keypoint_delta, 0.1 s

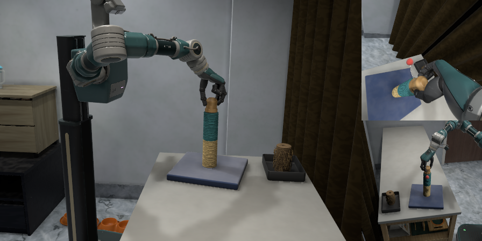R 120 289 1351, 0 100 0, 90 0 44, 35, tips 15 20 124, 24 69 125, 6 71 125, -10 43 56, -22 42 51. Base. Camera 574, 0 26 97, 100 -1 0

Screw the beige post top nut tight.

R502501499509501523490501479t501521495i498490498m500490497r500500500l500500500 B500500500
